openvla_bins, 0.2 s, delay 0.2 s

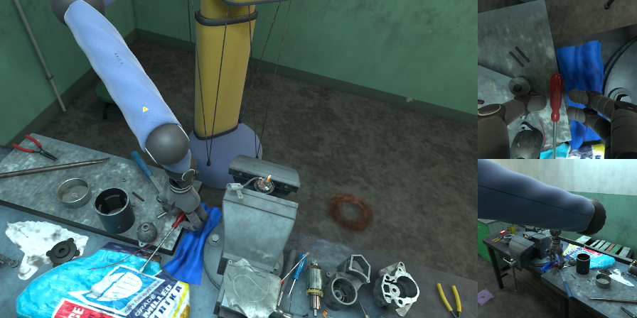R -177 182 874, -14 64 76, 86 46 -23, 33, tips 0 -29 159, 15 26 160, -15 26 160. Camera 861, 13 -63 -76

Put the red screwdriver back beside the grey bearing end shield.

130 116 115 128 128 128 63 128 126 128 128 130 128 128 130 128
